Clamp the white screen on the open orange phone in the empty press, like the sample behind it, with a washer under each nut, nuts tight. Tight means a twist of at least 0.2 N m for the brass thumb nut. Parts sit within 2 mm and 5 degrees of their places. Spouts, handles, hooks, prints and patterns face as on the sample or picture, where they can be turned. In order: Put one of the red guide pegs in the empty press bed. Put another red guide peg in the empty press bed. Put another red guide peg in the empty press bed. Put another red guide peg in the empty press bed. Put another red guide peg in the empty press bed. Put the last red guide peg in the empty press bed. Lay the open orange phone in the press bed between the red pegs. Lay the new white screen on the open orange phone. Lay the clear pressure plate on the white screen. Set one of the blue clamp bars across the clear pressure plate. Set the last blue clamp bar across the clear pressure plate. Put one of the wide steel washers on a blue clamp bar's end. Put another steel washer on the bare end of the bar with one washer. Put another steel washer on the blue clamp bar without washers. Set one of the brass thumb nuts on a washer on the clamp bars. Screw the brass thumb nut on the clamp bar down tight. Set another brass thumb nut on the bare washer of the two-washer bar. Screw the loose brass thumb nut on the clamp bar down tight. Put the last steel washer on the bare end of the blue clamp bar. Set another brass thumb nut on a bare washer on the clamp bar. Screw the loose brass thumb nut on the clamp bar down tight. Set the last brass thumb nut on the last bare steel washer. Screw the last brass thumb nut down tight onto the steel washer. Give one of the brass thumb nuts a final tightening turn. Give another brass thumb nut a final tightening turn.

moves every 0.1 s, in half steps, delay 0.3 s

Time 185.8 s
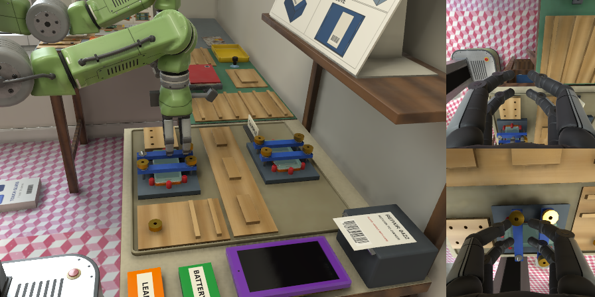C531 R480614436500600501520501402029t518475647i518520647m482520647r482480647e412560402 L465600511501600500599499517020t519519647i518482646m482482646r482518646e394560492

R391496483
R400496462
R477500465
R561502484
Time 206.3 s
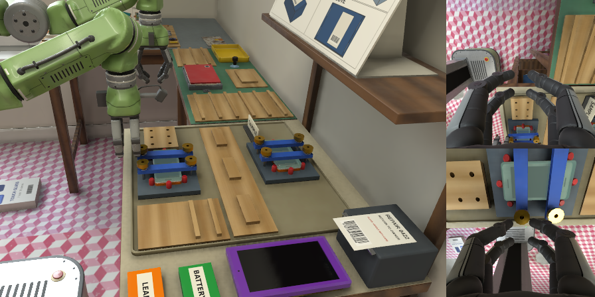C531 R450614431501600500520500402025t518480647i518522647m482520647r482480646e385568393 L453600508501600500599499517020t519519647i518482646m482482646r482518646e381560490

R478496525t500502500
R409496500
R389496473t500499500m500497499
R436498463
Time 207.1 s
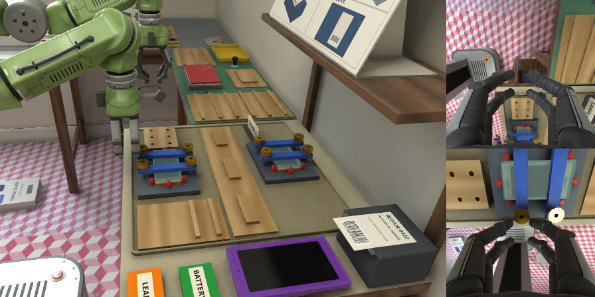C531 R450614431501600500520500402025t518480647i518521647m482520647r482480646e385568393 L453600508501600500599499517020t519519647i518482646m482482646r482518646e381560490

R476496525
R409498500t500501500
R389496471
R437498461
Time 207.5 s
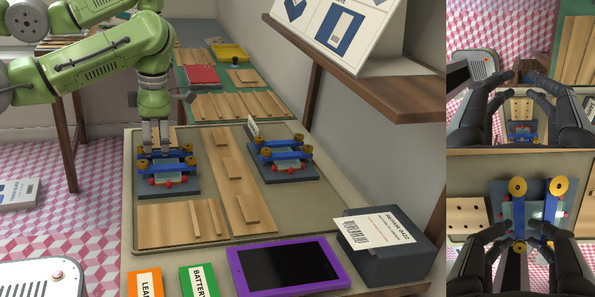C531 R466614435499600500520500402025t518480647i518520647m482520647r482479646e399566400 L454601509500600500599500517020t519519647i518482646m482482646r482518646e382560490

R520502472i500496499
R587502500
R609502527
R560502536t500505498
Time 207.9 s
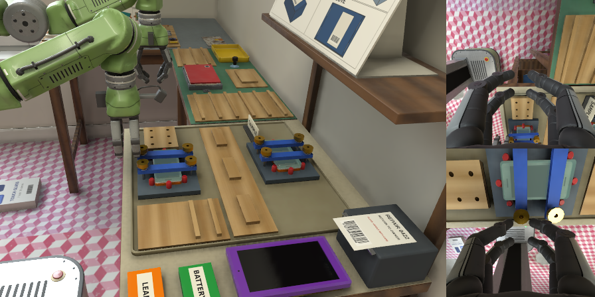C531 R450614431501600500520500402025t519481647i518521647m482520647r482480646e385568393 L453600508501600500599499517020t519519647i518482646m482482646r482518646e381560490

R476498525t500501500
R409496500
R389496471t500499500
R439496461
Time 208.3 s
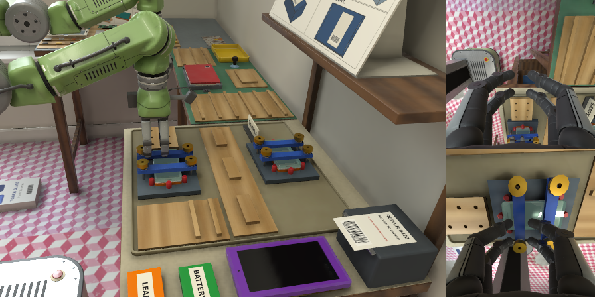C531 R466615435499600500520500402024t518481647i518520647m482520647r482479646e399566400 L454601509500600500599500517020t519519647i518482646m482482646r482518646e382560490

R520502472
R587502498
R607504527
R560502536t501505499
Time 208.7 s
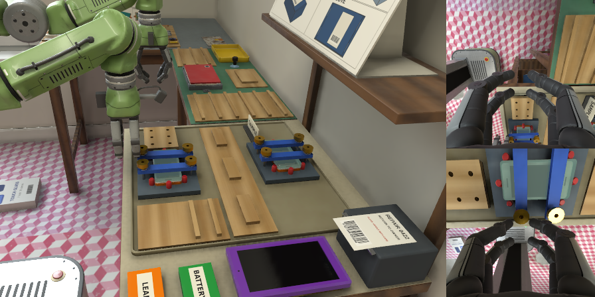C531 R450614431501600500520500402025t518480647i518521647m482520647r482480646e385568393 L453600508501600500599499517020t519519647i518482646m482482646r482518646e381560490

R476496525
R409496500t500501500
R387496472
R439498461
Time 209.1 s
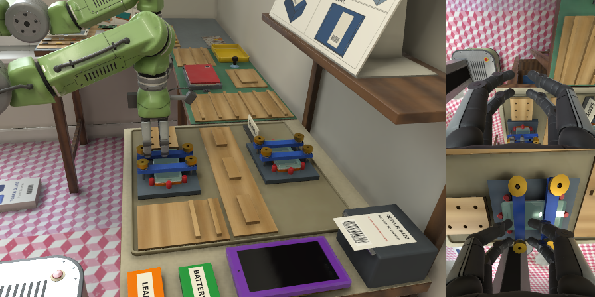C531 R466615435499600500520500402024t518480647i518520647m482520647r482479647e399566400 L454601509500600500599500517020t519519647i518482646m482482646r482518646e382560490

R522502473
R587504498
R608502525
R560502536
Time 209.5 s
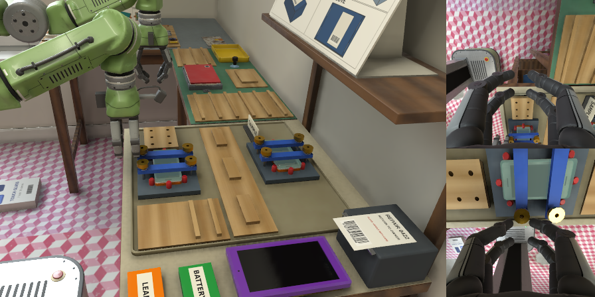C531 R450614431501600500520500402025t518481647i518521647m482520647r482480646e385568393 L453600508501600500599499517020t519519647i518482646m482482646r482518646e381560490

R478496527
R409498500
R387496471
R437496461
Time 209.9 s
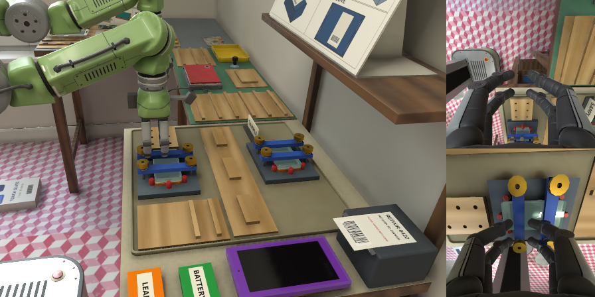C531 R466615435499600500520500402024t518480647i518520647m482520647r482479647e399566400 L454601509500600500599500517020t519519647i518482646m482482646r482518646e382560490

R520502472
R587504498
R610502525
R560500536
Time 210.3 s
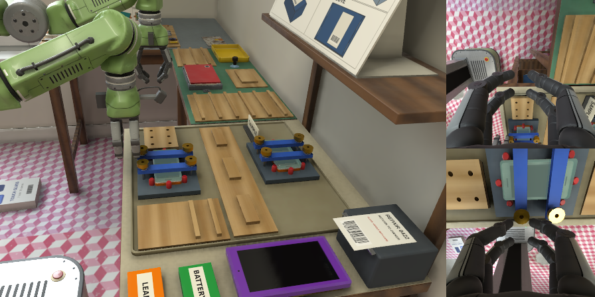C531 R450614431501600500520500402025t518481647i518521647m482520647r482480646e385568393 L453600508501600500599499517020t519519647i518482646m482482646r482518646e381560490

R476496527
R409498500
R387496471
R437498461
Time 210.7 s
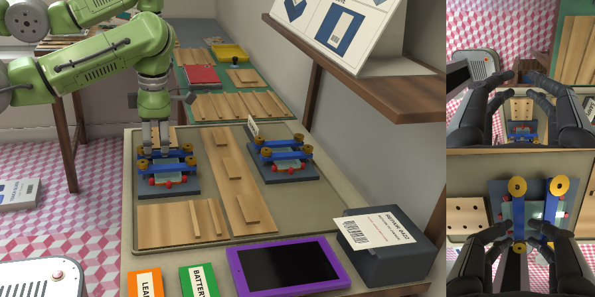C531 R466615436499600500520500402024t518480647i518520647m482520647r482479646e397566399 L454601509500600500599500517020t519519647i518482646m482482646r482518646e382560490

R520502472
R587504498
R607502527
R560500536
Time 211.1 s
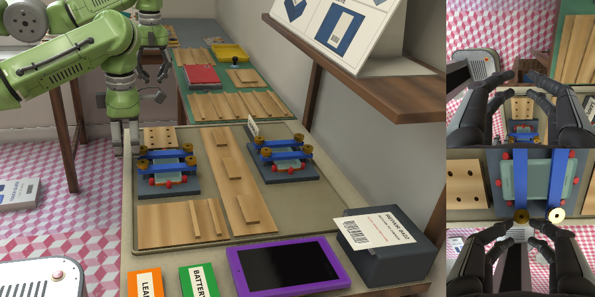C531 R450614431501600500520500402025t518481647i518521647m482520647r482480646e385568393 L453600508501600500599499517020t519519647i518482646m482482646r482518646e381560490

R478496525
R409498500
R387496472
R412496464
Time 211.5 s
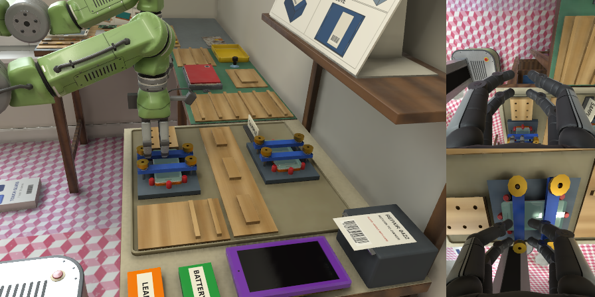C531 R466615435499600500520500402024t518480647i518520647m482520647r482479646e399566399 L454601509500600500599500517020t519519647i518482646m482482646r482518646e382560490

R456502480i500495499
R493502495
Ri500499500
hold
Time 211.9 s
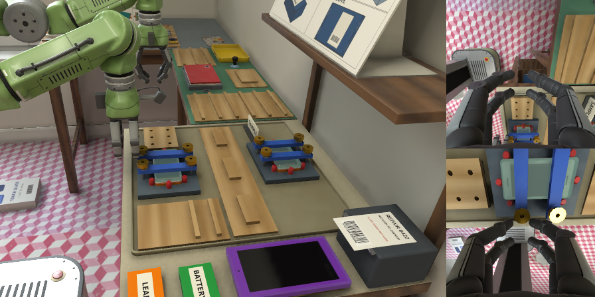C531 R448614431501600500520500402025t518481647i518521647m482520647r482480646e383568392 L453600508501600500599499517020t519519647i518482646m482482646r482518646e381560490

hold
hold
R492498497
hold
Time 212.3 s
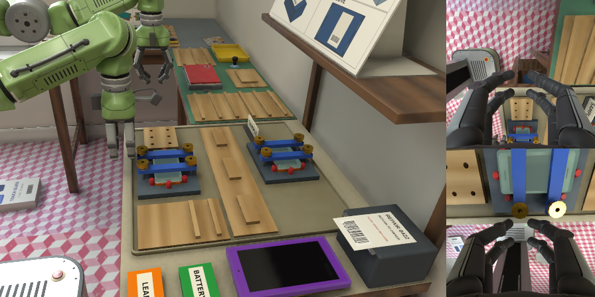C531 R448615431500600500520500402023t518481647i518519647m482520647r482480646e383568392 L454601509500600500599500517020t519519647i518482646m482482646r482518646e382560490

hold
hold
R543498496
R585496497
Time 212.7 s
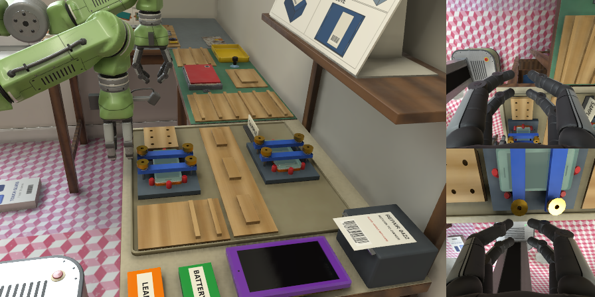C531 R447615431500600500520500402023t518481647i518519647m482520647r482480646e382568392 L453600509500600500599500517020t519519647i518482646m482482646r482518646e382560490

R607496515
R593496531
R518496529r500502500
R440498512
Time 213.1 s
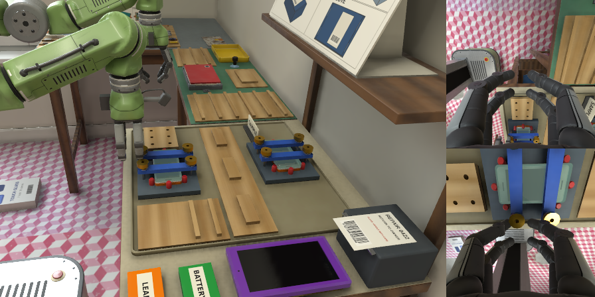C531 R455615431499600500520500402028t518476648i518519647m482520647r482480646e389567395 L453600509501600500599499517020t519519647i518482646m482482646r482518646e382560490

R397498484
R404496467
R476498468
R556502485i500498499
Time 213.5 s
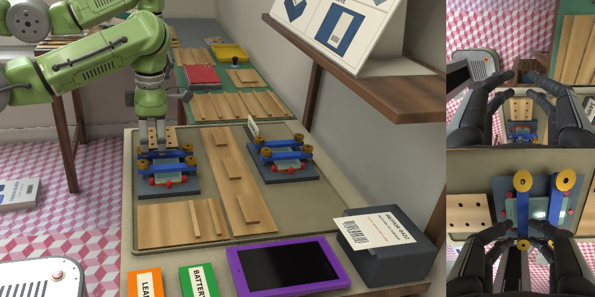C531 R461615435500600500520500402023t518481647i518519647m482525648r482480647e394566398 L454601509500600500599500517020t519519647i518482646m482482646r482518646e382560490

R601504514
R597500531
R520498529
R440498512
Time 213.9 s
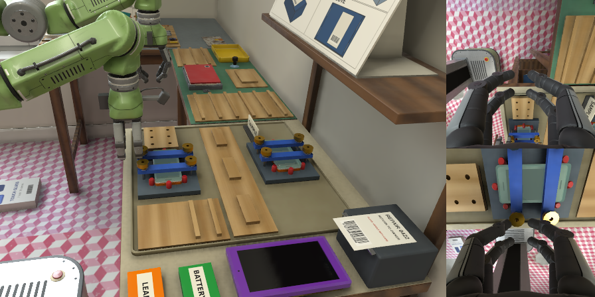C531 R454614431500600501520501402028t518476648i518520647m482520647r482480647e389567394 L452600508501600500599499517020t519519647i518482646m482482646r482518646e382560490

R393496483
R402496466
R478498469
R558502488
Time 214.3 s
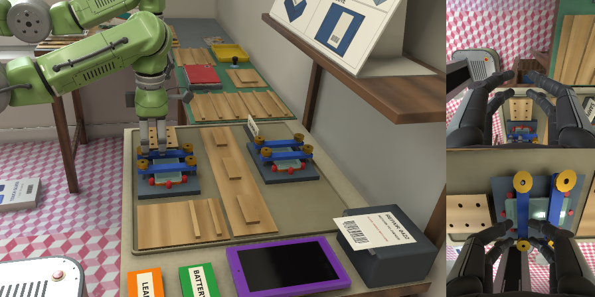C531 R462615435500600500520500402023t518481647i518520646m482525648r482480647e394566398 L454601509500600500599500517020t519519647i518482646m482482646r482518646e382560490

R603504516
R597502531
R520500529
R438496510
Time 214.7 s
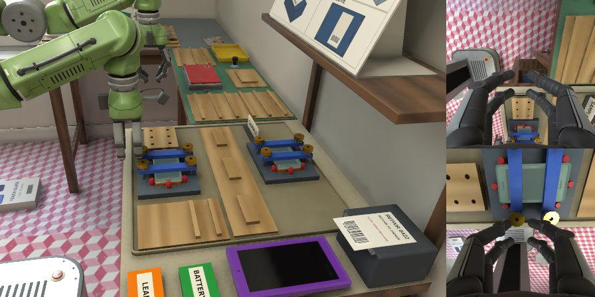C531 R454614431500600501520501402028t518476648i518520647m482520647r482480647e389567395 L452600508501600500599499517020t519519647i518482646m482482646r482518646e382560490

R393496483
R395496468
R435498473
hold
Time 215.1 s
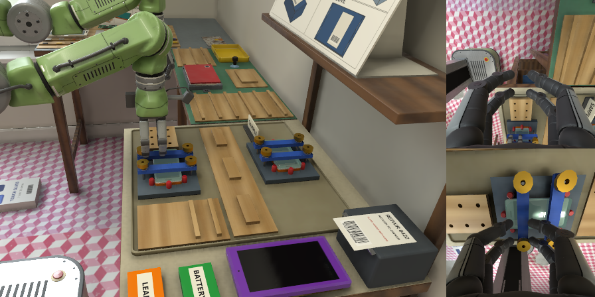C531 R461615435500600500520500402023t518481647i518520647m482524648r482480647e394566398 L454601509500600500599500517020t519519647i518482646m482482646r482518646e382560490

hold
hold
R498500498
hold
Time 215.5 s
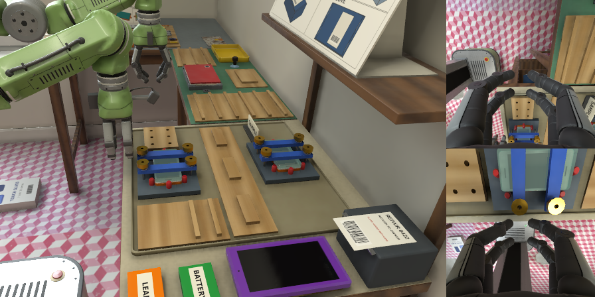C531 R447614431501600500520500402024t518481647i518520647m482520647r482480647e382568392 L453600508501600500599499517020t519519647i518482646m482482646r482518646e382560490

R496498497500498500500t500496500i500504500m500504500r500496500
R500498498500494500500
R508500499500486500500i500503500
R516500500500476500500
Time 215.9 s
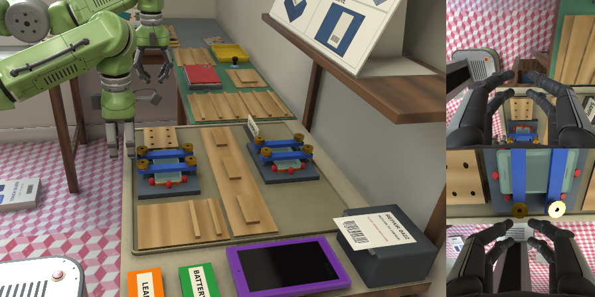C531 R448615431500600500520500402023t518481647i518520647m482520647r482480647e383567392 L454601509500600500599500517020t519519647i518482646m482482646r482518646e382560490

R522500499500466500500
R525498497500464500500
R518498498500470500500
R510498499500480500500
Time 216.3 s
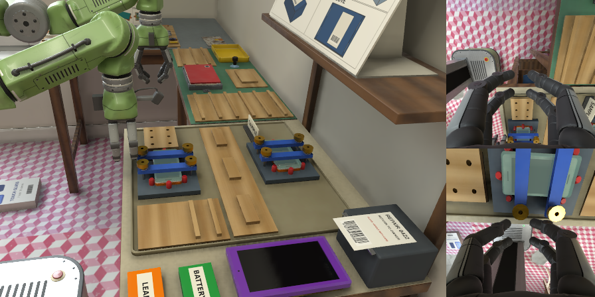C531 R449615431500600500529500404031t518477647i518523647m482523647r482477647e384567392 L453601509500600500599500517020t519519647i518482646m482482646r482518646e382560490

R504500499500490498500
R500500498500496498500
hold
hold
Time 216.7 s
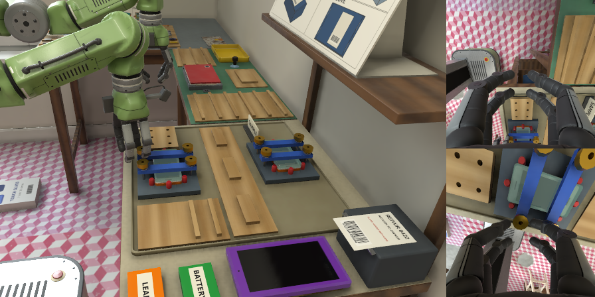C531 R453615431499600500549500413031t518477647i518523647m482524647r482476647e387565394 L453601509500600500599500517020t519519647i518482646m482482646r482518646e382560490

hold
hold
R500498500
R502500500
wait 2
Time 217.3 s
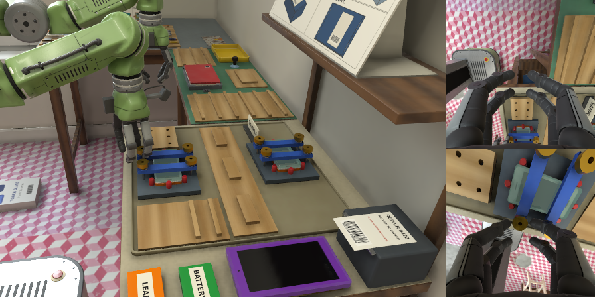C531 R454615431500600500550500414031t518477647i518523647m482524647r482476647e387565394 L453601509500600500599500517020t519519647i518482646m482482646r482518646e382560490

R498498500
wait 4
R498498500
Rt500505500i500495500m500494500r500505500
hold
Rt500505500i500495500r500505500
Ri500495500m500494500r500505500
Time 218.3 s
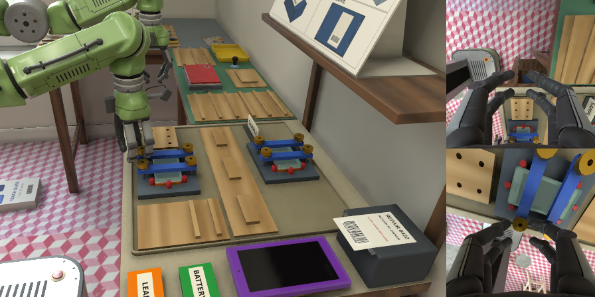C531 R454615431500600500550500414031t518477647i518523647m482524647r482476647e388565394 L453601509500600500599500517020t519519647i518482646m482482646r482518646e382560490

Rt500500499i500499500m500494500r500505500
Rm500494500r500505500
Rm500494500r500506500
Rm500494500r500506500
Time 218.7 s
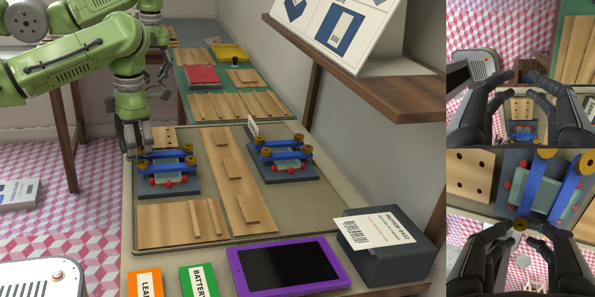C531 R454615431500600500550500414022t518481647i518519647m482516647r482483647e388565394 L453601509500600500599500517020t519519647i518482646m482482646r482518646e382560490

Rt500500501m500494500r500506500
Rm500494500r500506500
Rr500506500
Rt500507498i500490497m500491496r500509496
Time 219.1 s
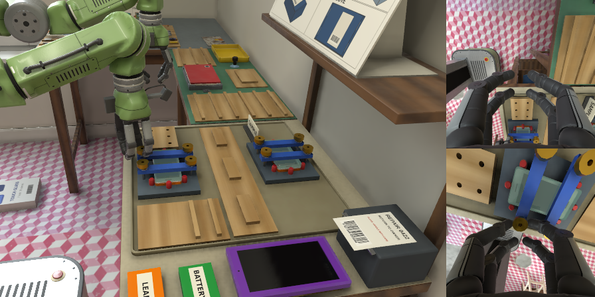C531 R454615431500600500550500414023t518480646i518519647m482509647r482489647e388565394 L453601509500600500599500517020t519519647i518482646m482482646r482518646e382560490

Rt500518492i500474488m500476485r500523486
Rt500528486i500461478m500464473r500535474
Rt500529485i500459475m500462471r500537472
R496498499502500500500t500529485i500459475m500462471r500537472
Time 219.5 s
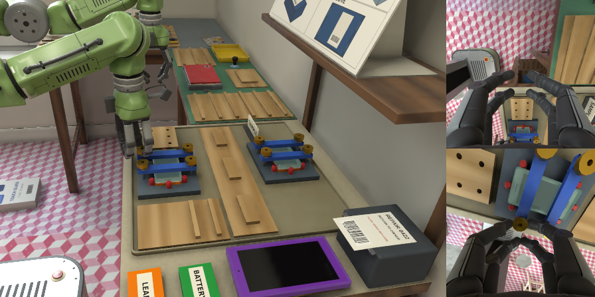C531 R454615431500600500550500414021t518481647i518518647m482506647r482494647e388565394 L453601509500600500599500517020t519519647i518482646m482482646r482518646e382560490

hold
hold
hold
R496498501500510500500
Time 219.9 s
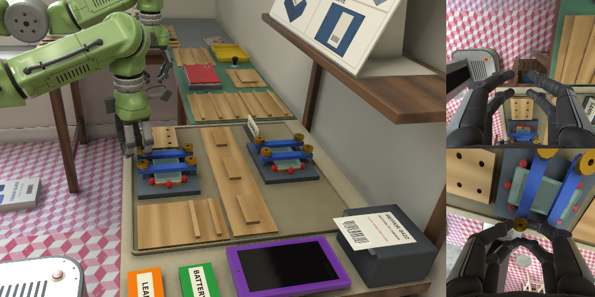C531 R454615431500600500551500414018t518483646i518517646m482504646r482495645e387565394 L453601509500600500599500517020t519519647i518482646m482482646r482518646e382560490

R495498503500524500500
R495498505500544500500
R495498507500560500500
R495498509500568500500
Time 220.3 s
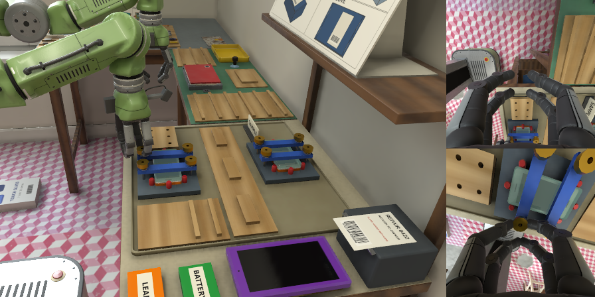C531 R454615431500600500547500412018t518483646i518517646m482504646r482495645e387565394 L453601509500600500599500517020t519519647i518482646m482482646r482518646e382560490

R497498510500570500500
R497498510500572500500
R494498497500488500500
hold
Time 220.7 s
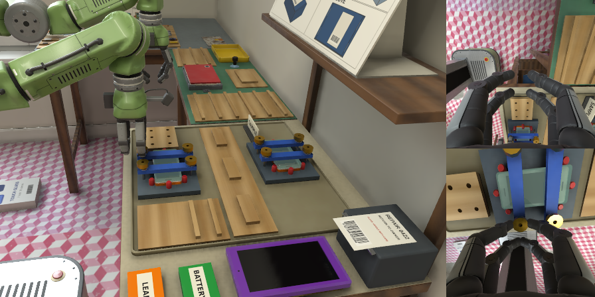C531 R454615433500600500507500400018t517483646i518517646m482504646r482495645e388568395 L453601509500600500599500517020t519519647i518482646m482482646r482518646e382560490

hold
hold
hold
hold
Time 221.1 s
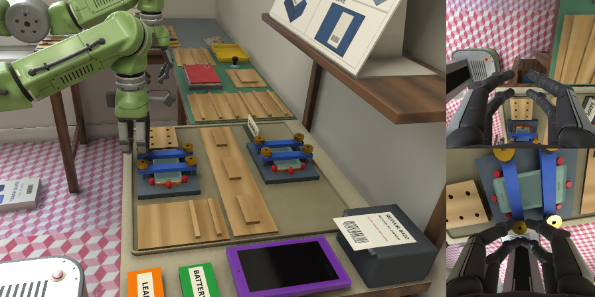C531 R455615433501600500506500400014t519484646i518514646m482504646r482495645e388568395 L454601509500600500599500517020t519519647i518482646m482482646r482518646e381560490

Rt499521490i500470483m500470480r500529481
R490496501t500507497i500489496m500489495r500511495
Rt500499500i500501500m500501500r500499500
R490496501t500499500
R492494499t500499500i500501500m500501500r500499500
Rt500499499i500500499m500501499r500499499
Rt499495500i500503500m500506500r500494500
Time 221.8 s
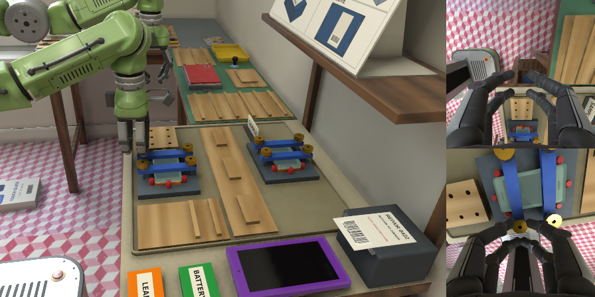C531 R454615433500600500505500400019t519482646i518517647m482506646r482493646e388568395 L453601508500600500599500517020t519519647i518482646m482482646r482518646e381560490

Rt499492500i500507499m500515500r500485500
Rt499492501i500508500m500515501
R498498500t500497500i500504500
R500496500t500502500i500499500
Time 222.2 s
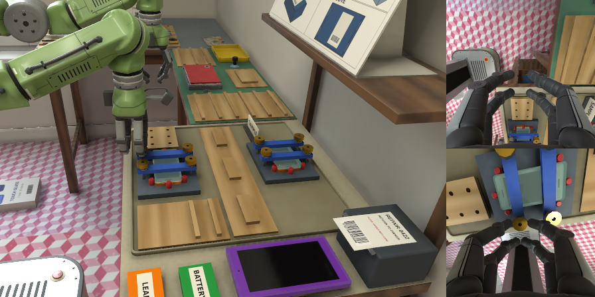C531 R454614433500600500506500400026t519478646i518520647m482509646r482489646e388568395 L453601509500600500599500517020t519519647i518482646m482482646r482518646e381560490

R508482501t500504500
R522470505500502500500i500498500m500501500
R551472511500506500500
R576486518500508500500
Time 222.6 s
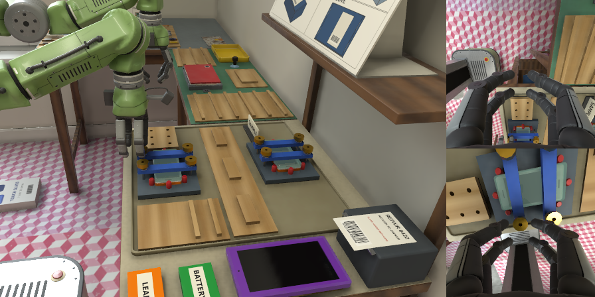C531 R454614433500600500506500400035t519474646i518525646m482522647r482477646e388567395 L453601509500600500599500517020t519519647i518482646m482482646r482518646e382560490

R592514523500508500500
R588536520500508500500
R567532515502508498500
R537512507
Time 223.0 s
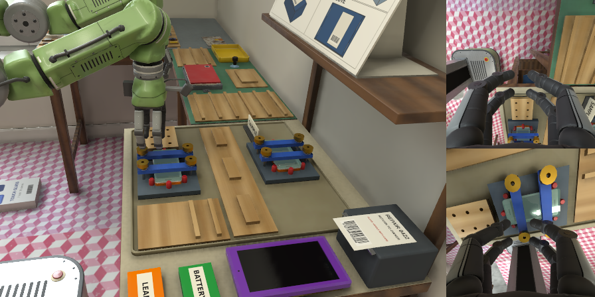C531 R466610436500600500502500400031t519476647i518523646m482523647r482477646e398564399 L453601509500600500599500517020t519519647i518482646m482482646r482518646e382560490

R514500502
R502498498500500498500
hold
R498500500
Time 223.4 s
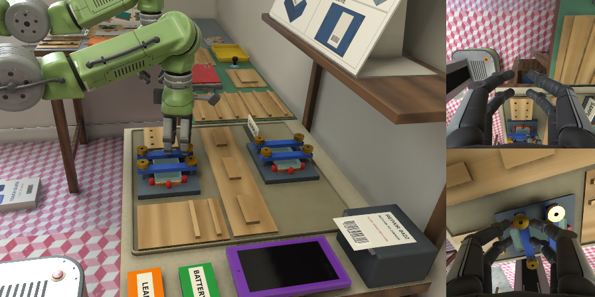C531 R478615439499600500498500400031t519476647i518523646m482523647r482477646e410564404 L454601509500600500599500517020t519519647i518482646m482482646r482518646e381560490

hold
hold
R498500498
R500500498
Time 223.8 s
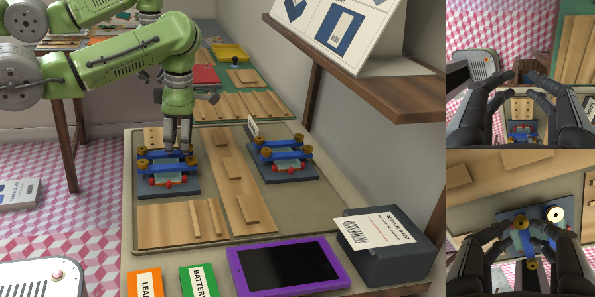C531 R478615439500600500498500400031t519476647i518523646m482523647r482477646e410564404 L453601509500600500599500517020t519519647i518482646m482482646r482518646e381560490

hold
R500498498
R500498498
hold
hold
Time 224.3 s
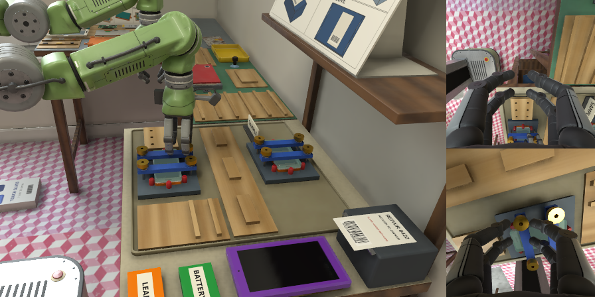C531 R479615439500600500498500400031t519476647i518523646m482523647r482477646e410564405 L453601509500600500599500517020t519519647i518482646m482482646r482518646e381560490

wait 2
R498498498500502500500
hold
R498498498
Rt500503500i500498500m500497500r500502500
Rt500505500i500496500m500494500r500504500
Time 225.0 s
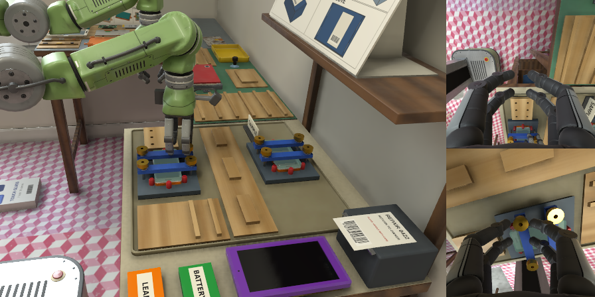C531 R479615438500600500497500400031t519476647i518523646m482523647r482477646e410564404 L453601509500600500599500517020t519519647i518482646m482482646r482518646e381560490

Rt500505500i500496500
Rt500505500i500496501m500494500r500504501
Rt500500499i500496501m500494500r500504501
Rt500499500i500501500m500494500r500504500
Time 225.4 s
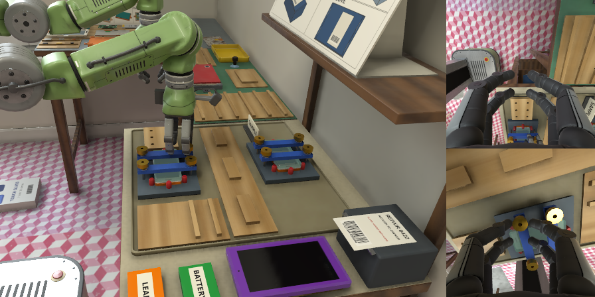C531 R479615438500600500497500400024t519480647i518520646m482519647r482480646e410564404 L453601509500600500599500517020t519519647i518482646m482482646r482518646e381560490

Rm500494500r500506500
Ri500501499m500494500r500506500
Rm500494500r500505500
Rm500494500r500506500
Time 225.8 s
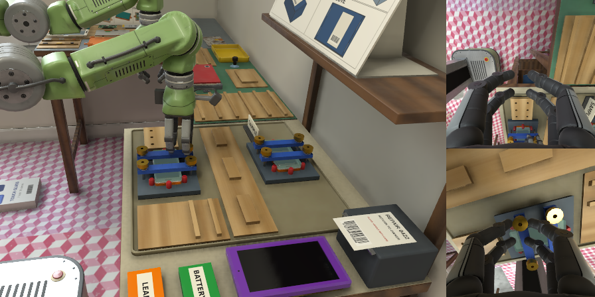C531 R479615438500600500497500400025t519479647i518520647m482513647r482484647e410564404 L453601509500600500599500517020t519519647i518482646m482482646r482518646e381560490

Rr500506500
Rr500506500
Rt500507498i500492498m500491496r500508496
Rt500519493i500475490m500475485r500523486
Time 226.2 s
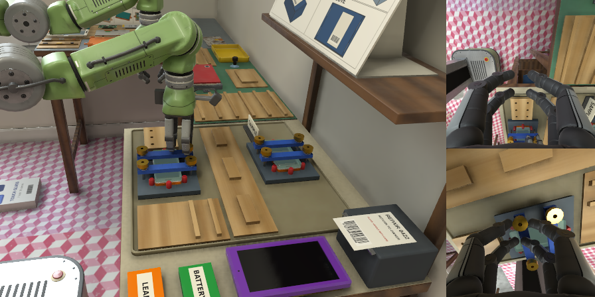C531 R479615438500600500497500400025t519479647i518521647m482506647r482490647e410564404 L453601509500600500599500517020t519519647i518482646m482482646r482518646e381560490

Rt500528486i500462479m500463472r500535474
Rt500530484i500460476m500460469r500538471
Rm500461470
hold
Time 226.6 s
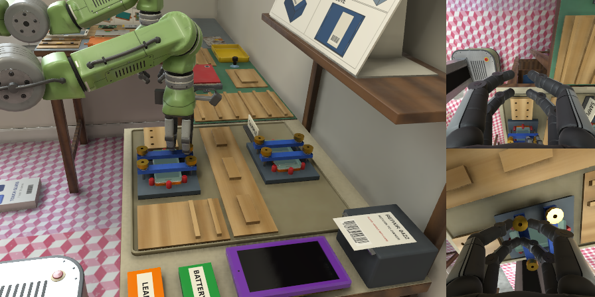C531 R479615438500600500497500400020t519482646i518518646m482504646r482494646e410564404 L453601509500600500599500517020t519519647i518482646m482482646r482518646e381560490

Rr500537473
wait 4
R498496498
hold
hold
R498496498500506498500
R498496500500516498500
R500496502500532498500
